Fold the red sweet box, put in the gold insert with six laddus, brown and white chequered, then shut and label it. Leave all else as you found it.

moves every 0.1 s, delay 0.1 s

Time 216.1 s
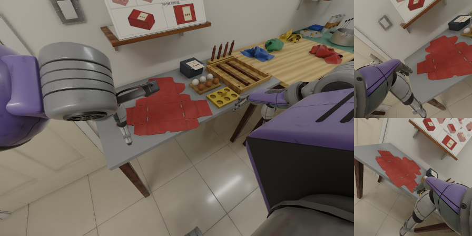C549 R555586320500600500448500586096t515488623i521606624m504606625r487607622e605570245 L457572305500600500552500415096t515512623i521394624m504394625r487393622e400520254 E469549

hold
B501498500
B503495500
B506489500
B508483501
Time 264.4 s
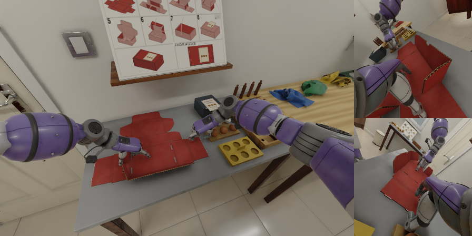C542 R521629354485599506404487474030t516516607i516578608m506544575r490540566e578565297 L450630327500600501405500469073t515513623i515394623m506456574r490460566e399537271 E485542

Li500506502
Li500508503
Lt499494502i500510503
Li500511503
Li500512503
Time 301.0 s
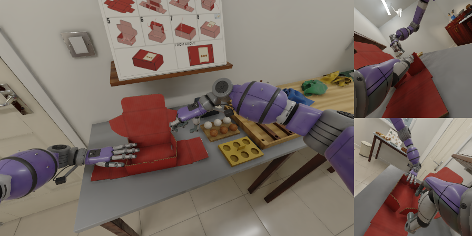C542 R503601341478597493404477487031t516515607i516578607m506544575r490540566e584556297 L435635323552585512417553484028t556396574i529360600m505346602r477353594e398566259 E485542

R531505504495500518500 Li501506506r499512513
R530514507496500517500 Lr500513514
R520513506498500512500 L498513498i501505505r500513514
R508507503
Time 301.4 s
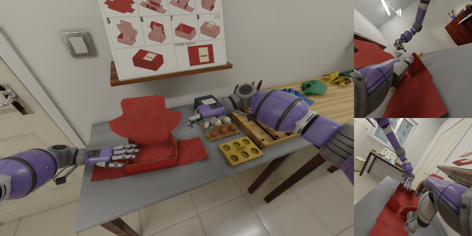C542 R516600342453588487413452488030t516516607i516578607m506544575r490540566e590561290 L435635323552585512417553484029t556396574i528359599m505346602r480354596e398566259 E485542

L498512498i501504504r498514513
R499502501 Lr497514514
Li502504504r496513512
Li503504504r495511511
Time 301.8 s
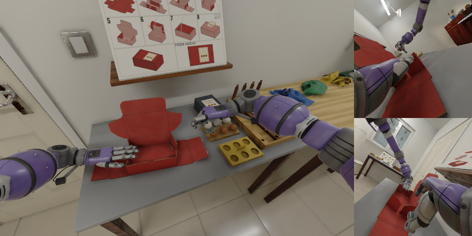C542 R518601342449585487415448488030t516516607i516578607m506544575r490540566e590563289 L436635323552585512417553484029t556396574i526358598m505346602r485356599e398566259 E485542

Li503503504r494512511
hold
R498501501e501497501 Lr493512511
Lr493511510
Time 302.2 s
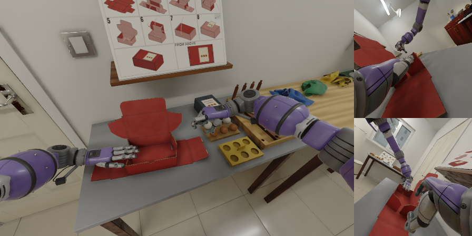C542 R518601342450585487415448488030t516516607i516578607m506544575r490540566e590563289 L435635323552585512417553484030t556396574i526356596m505346602r485356599e397566259 E485542

Li503506506r492510509
hold
hold
hold
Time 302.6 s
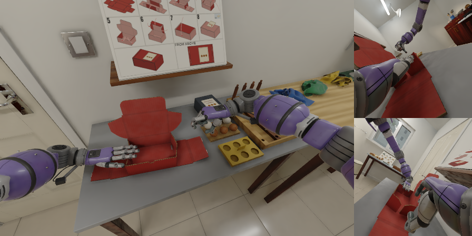C542 R517601342450585487415448489030t516516607i516578607m506544575r490540566e590562289 L435635323552585512417553484030t556396574i527357597m505346602r483356598e397566259 E485542

Rt501498504i500504506m500500505
Rt503491513i502513515m499503523 Li503504504
Rt499481516i505522516m498526543
Rt500477511i507521509m499550542
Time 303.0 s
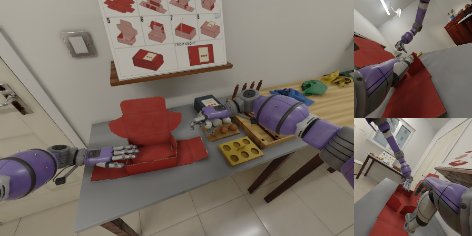C542 R517601342450585487415448489041t518510616i517588619m506544590r490540566e590562289 L435635323551585512417553484030t556396574i527357597m505346602r482355597e397566259 E485542

Rt500482503i506512502m501558525 Li502504505
Rt499491500i503505500m502535507
Rt498496499m501518500 Lr494511511
hold
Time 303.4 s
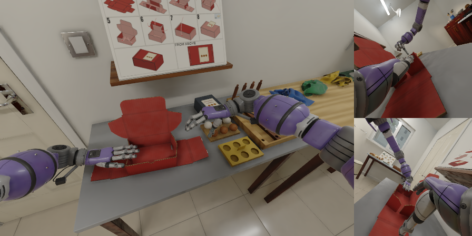C542 R517601342450585487415448489096t517488623i523606624m506602625r490540566e591562289 L435635323551585512417553484030t556396574i527356596m505346602r482355597e397566259 E485542

R500502501
R501511501499500502500
R503522502499501506500
R503529502499501506500
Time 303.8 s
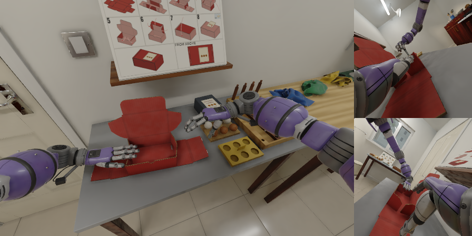C542 R518604342447584486417446489096t515488623i523604625m506606625r490540566e590563289 L435635323551585512417553484030t556396574i527356596m505346602r482354597e397566259 E485542

R502530502499500504500
R500527502499500502500
R498525501 Li502506506r495512512
R494518500
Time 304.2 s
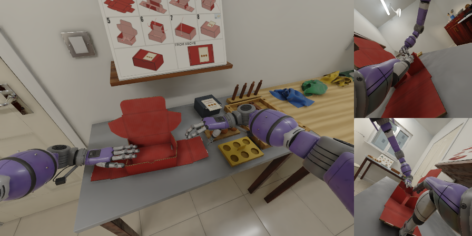C542 R518616342442580486420441490096t515488623i523604625m506606625r490540566e585570289 L436635323551585512417553484030t556396574i527356596m505346602r482354596e397566259 E485542

R489512499
R484507498e497501501 Lr495513513
R481503497
R476500496t500502501
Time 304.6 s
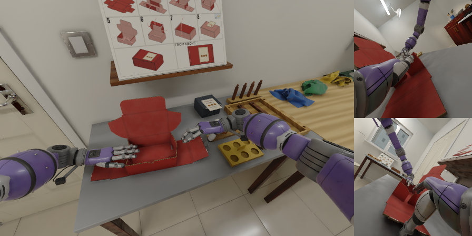C542 R513620341443581486420441490096t515485622i523604625m506606625r490540566e582572290 L435635323552585512417553484029t556396574i527358598m505346602r482354596e397566259 E485542

R471501495 Lr495513512
R471501495t500506502 Li503505505
R476501496 Lr497511510
R482497497t500503501 Li503505506r497509509
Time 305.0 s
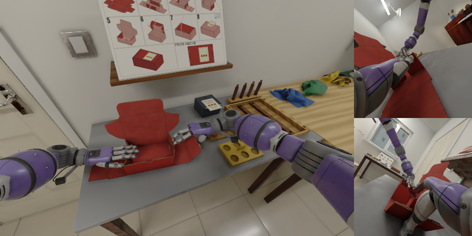C542 R503620339443581486419442490096t515487623i523604625m506606625r490540566e580573290 L435635323551585512417553484029t556396574i527357597m505346602r481358600e397566259 E485542

R489493499t500503501 L498512499i503505506
R493489499500500501500 Li503505506r497509508
R493486499500501502500 Lt499500501i503505506r497509509
R491484500499500503500e503495501 Lt499500501r497509508
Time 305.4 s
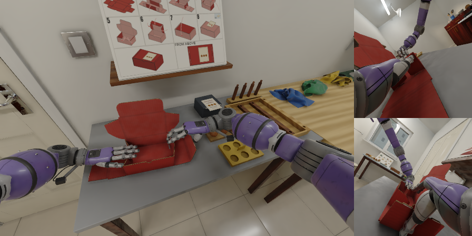C542 R498616338443581486420441490096t514486622i523604625m506606625r490540566e579573290 L435635323552585512417553484030t556396574i527356596m505346602r482357599e398566259 E485542

R489483499499500503500e501495502 Lt500500501r497508508
R486483499499500504500t502507502e500497501 Lt501500500i500508509r498508508
R485484498499500505500t501509503
R484487497499500505500t501511503 Lt501500499r500509509
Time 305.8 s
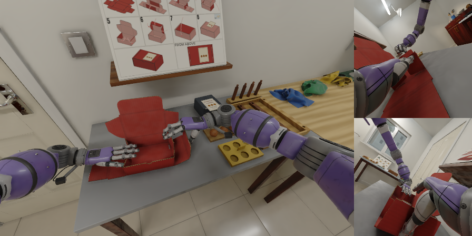C542 R494609337439578485422438491096t515482621i523604625m506606625r490540566e580572291 L435635323552585512417553484031t556396575i528355596m505346602r480355597e398566259 E485542

R482488497499500505500t502511503 Lt501500500i501506507r499509509
R481492496499500505500 Li502506507
R480496497t501509502 Lt500500499i502506506r498508508
R482499497500500500500 L499512498t501500499i502508508
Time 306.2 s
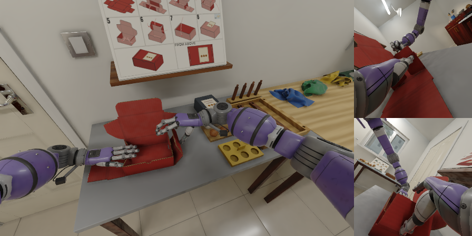C542 R488603336435575485425434491096t516491623i523604625m506606625r490540566e579572291 L435635323552585512417553483031t556396575i526355596m505346602r483356598e398566259 E485542

R484500497500500498500t500501500 Lt500500499i502507507
R488497499501500496500t500497499 Lr497508508
R492495499501500493500 Li503506506r496508508
R490495499501500491500 Lt499500500
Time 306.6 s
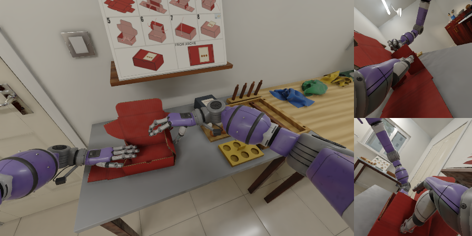C542 R482602335440579486422439491096t516492623i523604625m506606625r490540566e577571293 L435635323552585511417553484030t556396574i526357597m505346602r484356598e398566259 E485542

R486498498501500491500t499501500e495487511 Lt500499500
R482501497502499492500e492489511 L500512498i504506506r496508509
R482503498502499493500 Li504505505r495508509
R483505498501500494500
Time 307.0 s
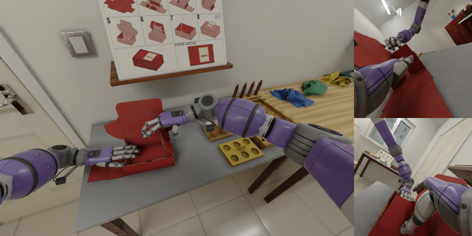C542 R477602334451586487414449489096t516491623i523604625m506606625r490540566e575566297 L435635323552585511417553484029t555396574i526357597m505346602r483354596e398566259 E485542

R483507497500500495500 Lt500500501r495509510
R485510497500500497500 Li504505506r495508509
R488515498500500498500 Lt501501501r495509510
R495520499 Li504505506
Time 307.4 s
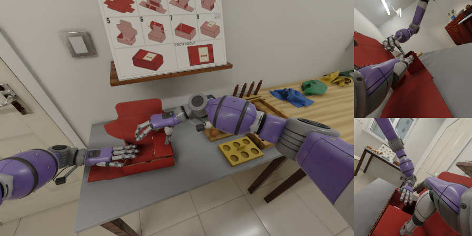C542 R471604333458590488411456489096t515489622i523604625m506606625r490540566e571565301 L435635323552585512417553484029t555396574i526357597m505346602r482352594e399567259 E485542

R502521501
R505506502500500503500 Lr495510511
R505486502500500505500 L499512498r495511511
R515475504499500506500e517493496
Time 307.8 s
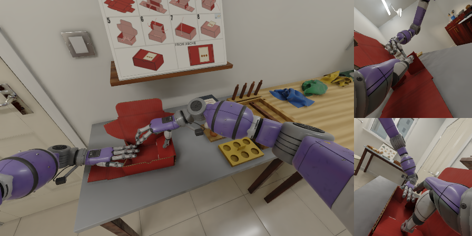C542 R471607332456589488411455488095t516495624i523604625m506606625r490540566e569567300 L435635323552585511417553484030t556396574i527356596m505346602r482353595e399566259 E485542

R528473507498500508500e524492492 Li504507507
R538481509498500508500e526496488 Lr496511510
R544491510499500506500e525498486 Li504507507
R546502511499500504500t500497500e522499486
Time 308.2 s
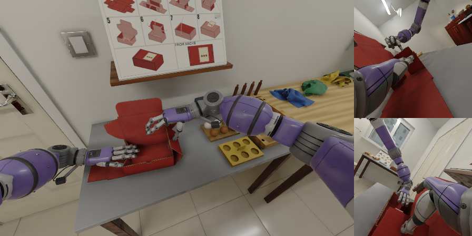C542 R484598335447584487416446489096t515492623i523604625m506607625r490540566e578565297 L435635323552585511417553484030t556396574i527357597m505346602r482356598e399566259 E485542

R546509511t500496500
R532509508t500496500 Lr496509509
R511504504 Li503506507
R501502501
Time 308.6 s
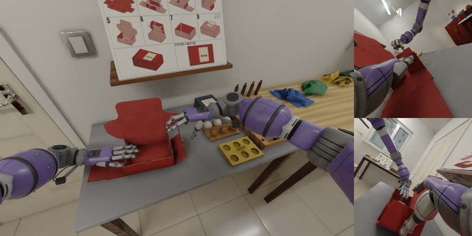C542 R499600338445582486418444490096t515488623i523604625m506607625r490540566e586564292 L435635323552585511417553484030t556396574i527357597m505346602r482356598e398566259 E485542

Li503506507
Lt499500500
hold
R501501501t500504501i501497500m500496500
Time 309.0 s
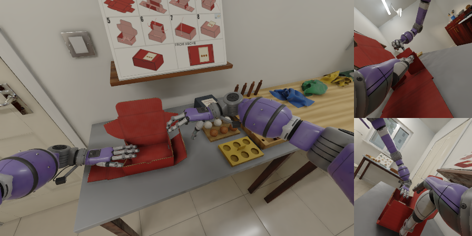C542 R500600338445583486418444490096t515488623i523604625m506607625r490540566e586564292 L435635323552585511417553484031t556396574i527355596m505346602r482356598e398566259 E485542

R506500502500500499500t500510501i501491500m500490500 Li503508508r496509509
R512498502500500498500t500513501i500489500m500487500
R514498503500500497500t500512501m500487500 Lt498500500r496510510
R514500503i500492499m500487500 Li503507507
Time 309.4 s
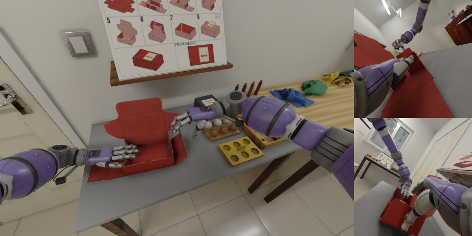C542 R503599338447584486417446489081t515498624i524593626m506595625r490540566e587563291 L435635323552585511417553484030t556396574i527357597m505346602r482356597e399566259 E485542

R514501503500500498500i500488500m500488501 Lt500500501
R514502503t500502498i500488500m500489500 Lt502501501r496509510
R514503504501500499500t500507499i500495500m500495500 Lt501500501
R514504504500500499500t500510500i500496500m501496500 Lt498499500i503506507
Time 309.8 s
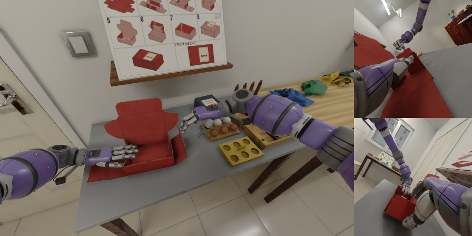C542 R510600340449585487416448489060t515505625i523580625m506580625r490540566e590562290 L435635323552585511417553484030t556396574i527358598m505346602r482354596e398566259 E485542

R514505504500500498500t500499500i500499500m501499500 Lr496509510
R513506504t500507500i500493500m500494499r500500499 Li503506506r497510511
R512508503t500502500i500499500m500499500r500500501 Lt499500500
R510510503500500499500t500504500e500499500 Lt498499500r496512512
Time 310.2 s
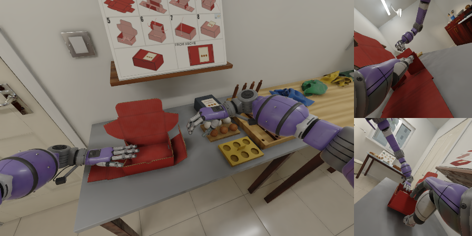C542 R516602341450586487415449489049t515512625i523576625m506576625r490540565e591562289 L435635323552585512417553484030t556396575i527357597m505346602r483353596e398566259 E485542

R508513503t500505499i500499500m500499500r500500501e499500501 Lt499500500
R505515503t500503500i500501500m500501500 Li503506507
R502516501 Lr495510509
R501515501 Li503506507r495511510
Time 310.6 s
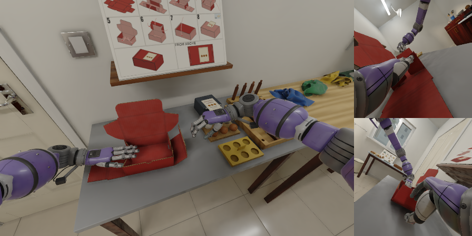C542 R519608341451586487414450489046t515516624i523577625m506577625r490540566e590563289 L435635323552585512417553484030t556396574i527356596m505346602r483356598e399566259 E485542

R500516501 Lt498499500r495510509
R500514501 Lt497499500
R500509501 Lt498499500
Lr494508508
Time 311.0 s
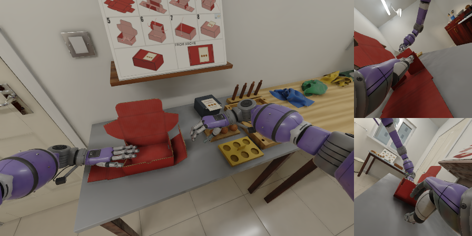C542 R519613341451586487414450489047t515516625i524578625m506578625r490540566e588566289 L435635323552585511417553484030t555396574i526356596m505346602r483357599e399566259 E485542

Li504507508
Lr494509509
Li504508509r495509509
Li504509509
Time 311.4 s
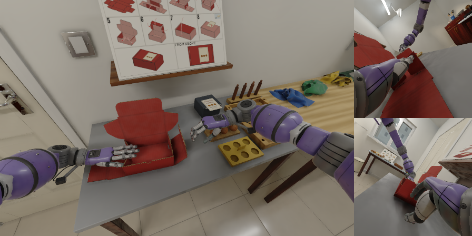C542 R519613341451586487414450489047t515516625i524578625m506578625r490540566e588566289 L435635323552585512417553484031t555396574i526355595m505346602r482355597e399566259 E485542

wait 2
Li504507507
R500500501 Lt499500500
hold
Li505506506r496510509
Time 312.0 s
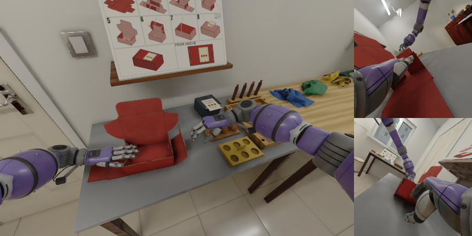C542 R519613341451586487414450489047t515516625i524578625m506578625r490540566e588565289 L435635323552585512417553484029t555396574i526357597m505346602r482355597e399566259 E485542

hold
Lt498499500r496509509
R486501501500499500500 Lt497499501
R465501501500497500500
R457499499e482503512 Lt498500501r497510510
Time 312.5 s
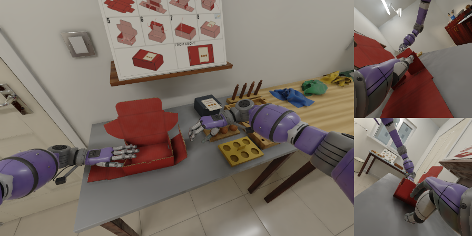C542 R515613341451586487414450488047t515516625i524578625m506578625r490540566e587566289 L435635323552585511417553484029t555396574i527357597m505346602r482355597e398566259 E485542

R463495497 Lt499500500
R471494495
R472495494500500500500
R473497495
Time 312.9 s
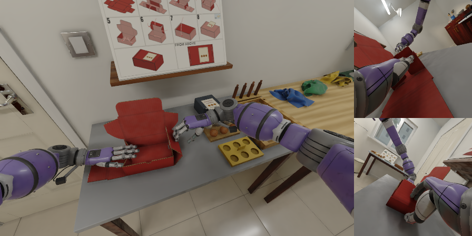C542 R500611340452586486414450487046t515516625i523577625m506578625r490540566e581567293 L435635323552585512417553484030t556396574i527357597m505346602r482355597e399567259 E485542

R475500495 Lt497499501r497510510
R478504495
R480508496 Lt498499500
R483510497500500498500 Lt499500500r496510511
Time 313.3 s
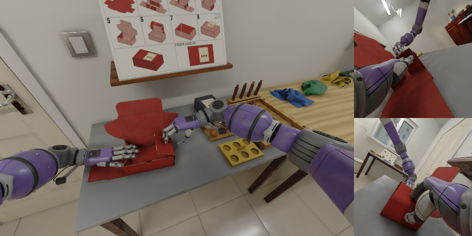C542 R490612337452586486414450487046t515516625i523578625m506577625r490540566e578569294 L435635323552585511417553484029t555396574i527357597m505346602r482355597e399567259 E485542

R486511498501499494500e492497507
R488510498502499489500m500501501e493490510 Lr496510511
R490510499503499485500
R493509500504499482500 L499512498t498499500i504506507r496513513
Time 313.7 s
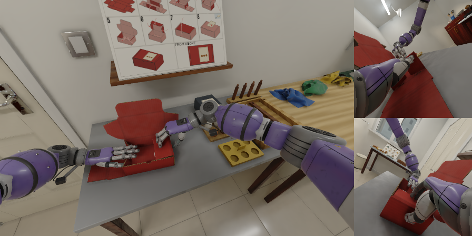C542 R484616336462592487409460485047t515516625i523578625m506578625r490540566e574568297 L435635323552585512417553484030t556396575i527357597m505346602r483354596e398566259 E485542

R495508500504499481500 Lt497499500r496514513
R496505501503500482500 Lt498499500i504506507
R497503501503499484500 Lr495511510
R498501501503499488500 Lr495508508
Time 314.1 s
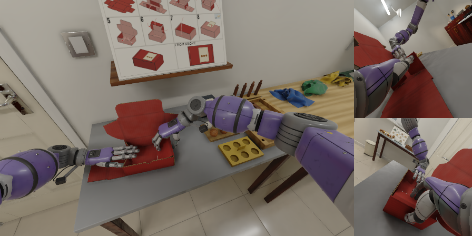C542 R483619336488599492403486482047t515516625i523578625m506579626r490540566e569562303 L435635323552585512417553484031t555396575i527355595m505346602r483357600e398566259 E485542

Lr495508507
Rm500499500 Li503508509r495508508
Lr494508508
Rm499498499 Lt499499499
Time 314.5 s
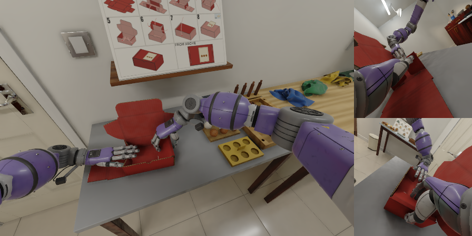C542 R483619336496600494402494481047t515516625i523578625m506579626r490540566e567559305 L435635323552585512417553484031t555396575i527355595m505346602r483356598e398566259 E485542

R500501502500500498500t500504500i500496500m500499500 Li504509509
R500502502501500494500t500505500i500495500
R499503502502500491500t500501500i500495500 Lt500499499
R500503502502500490500t500499500i500498500e489489507
